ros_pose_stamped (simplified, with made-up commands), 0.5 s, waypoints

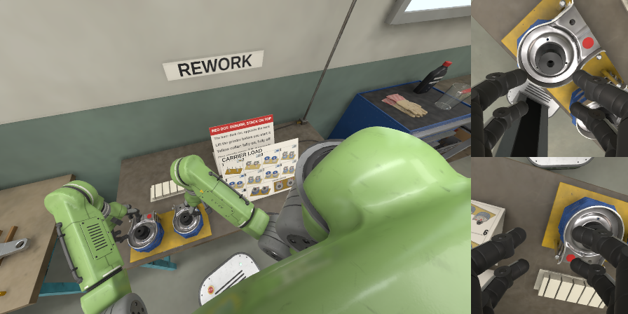R 361 -75 238, 0 0 -100, 0 100 0, 44, tips 18 -30 147, 18 30 146, -18 30 146, -18 -30 147. L 455 195 228, -1 -1 -100, 53 -85 0, 44, tips 19 30 147, 18 -30 146, -18 -30 146, -18 30 147. Base. Camera 93 -42 866, 49 -35 -80, -57 -82 0
right_pose: {position: {x: 0.3608, y: -0.0752, z: 0.2383}, orientation: {x: -0.001, y: -1.000, z: 0.001, w: 0.002}}
right_gripper: {position: 0.0436}
right_thumb: {thumb_x: 0.0183, thumb_y: -0.0298, thumb_z: 0.1467}
right_index: {index_x: 0.0184, index_y: 0.0298, index_z: 0.1463}
right_middle: {middle_x: -0.0184, middle_y: 0.0296, middle_z: 0.1463}
right_ring: {ring_x: -0.0184, ring_y: -0.0302, ring_z: 0.1467}
left_pose: {position: {x: 0.4546, y: 0.1950, z: 0.2280}, orientation: {x: 0.962, y: 0.273, z: -0.006, w: 0.004}}
left_gripper: {position: 0.0438}
left_thumb: {thumb_x: 0.0188, thumb_y: 0.0298, thumb_z: 0.1469}
left_index: {index_x: 0.0184, index_y: -0.0300, index_z: 0.1464}
left_middle: {middle_x: -0.0184, middle_y: -0.0302, middle_z: 0.1465}
left_ring: {ring_x: -0.0184, ring_y: 0.0305, ring_z: 0.1467}
base: {forward: 0.0000, left: 0.0000, turn_left: 0.000}

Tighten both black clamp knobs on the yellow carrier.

finished: true
